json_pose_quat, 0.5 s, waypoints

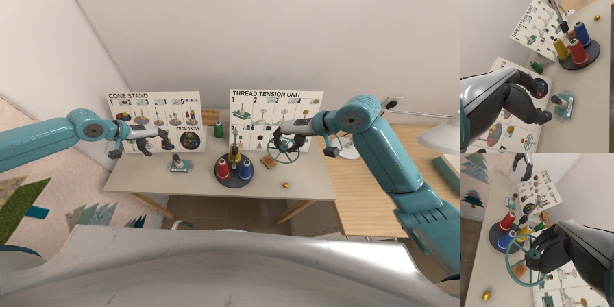R 412 -166 1107, 0 0 -100, 59 81 0, 22, tips 15 27 124, 24 63 125, 6 64 125. L 423 302 1051, 0 0 -100, -76 65 0, 52, tips 15 -13 125, 23 -80 126, 6 -81 125. Base. Head 3 56. Camera 93 4 1534, 55 3 -83, 5 -100 0
{"right": {"position": [0.412, -0.166, 1.107], "rotation": [0.000, 0.308, 0.951, 0.000], "gripper": 0.022, "thumb": [0.015, 0.027, 0.124], "index": [0.024, 0.063, 0.125], "middle": [0.006, 0.064, 0.125]}, "left": {"position": [0.423, 0.302, 1.051], "rotation": [0.001, -0.421, 0.907, 0.000], "gripper": 0.052, "thumb": [0.015, -0.013, 0.125], "index": [0.023, -0.080, 0.126], "middle": [0.006, -0.081, 0.125]}, "base": [0.000, 0.000, 0.000], "head": [0.050, 0.986]}

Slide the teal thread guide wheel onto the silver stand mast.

{"right": {"position": [0.445, -0.005, 1.211], "rotation": [-0.002, 0.255, 0.967, -0.001], "gripper": 0.008, "thumb": [0.015, 0.037, 0.122], "index": [0.024, 0.060, 0.124], "middle": [0.006, 0.058, 0.123]}, "left": {"gripper": 0.053, "thumb": [0.015, -0.013, 0.124]}}
